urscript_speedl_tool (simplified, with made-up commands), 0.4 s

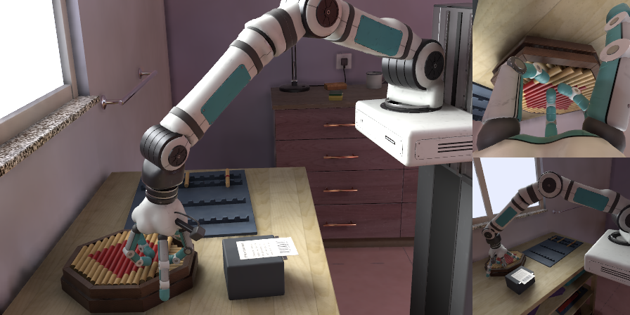R -182 527 969, -17 98 13, -98 -17 4, 21, tips 0 -19 133, 105 -34 136, 11 16 133, -10 14 132, -98 -32 141. Base. Camera 588, -1 31 95, 100 4 0

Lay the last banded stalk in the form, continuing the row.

speedl(in_tool([-0.176, -0.014, -0.055, -0.02, 0.05, -0.04]), a=5)
rq_move(218)
set_thumb([0.000, 0.000, 0.000])
set_index([0.009, -0.003, -0.007])
set_middle([0.000, 0.000, 0.000])
set_ring([-0.002, 0.005, 0.003])
set_little([0.000, 0.000, 0.000])
set_base([0.000, 0.000, 0.000])
